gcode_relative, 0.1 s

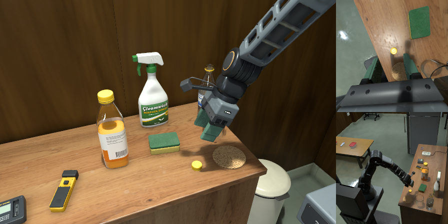R 273 -359 138, 41 -6 -91, -19 -98 -2, 53. Camera 546 108 550, -28 -78 -55, -94 35 -2

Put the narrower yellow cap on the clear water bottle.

G91 G1 X-1.0 Y0.9 Z-17.3 A0.0 B-0.1 C0.6 S53.3
